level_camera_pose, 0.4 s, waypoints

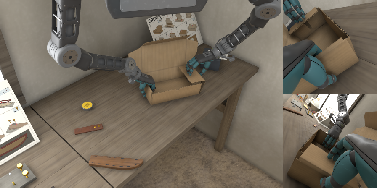R 297 883 1215, -39 91 -13, -87 -41 -29, 52, tips 15 16 125, 21 81 125, 4 84 125, -12 85 121. L 40 950 1122, 0 100 1, -95 0 -31, 5, tips 16 -36 124, 20 -55 124, 4 -56 123, -12 -56 122. Base. Camera 966, 1 65 76, 100 -1 0
R574721554461591487413459471052t500500500i500500500m500500500r500500500 L510738530500600501405500469005t500500500i500500500m500500500r500500500 B500500500

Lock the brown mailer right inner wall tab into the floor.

R569721552477597493408476470019t500514498i500489499m500489500r500486500 L510739530500600501405500470000t500485494i501507498m500500501r500502499
